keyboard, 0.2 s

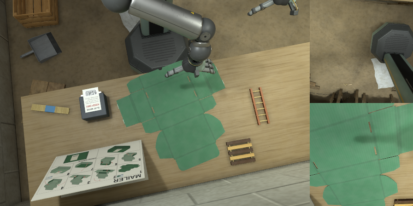R 156 969 333, 0 100 0, 98 0 19, 126, tips 0 -102 125, 23 101 129, 0 101 129, -23 101 129. L 521 916 599, 0 100 0, -98 0 -19, 126, tips 0 102 125, 23 -102 129, 0 -102 129, -23 -102 129. Base. Camera 2009, 0 98 20, 100 0 0

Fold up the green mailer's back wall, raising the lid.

L> s1 q2 j1
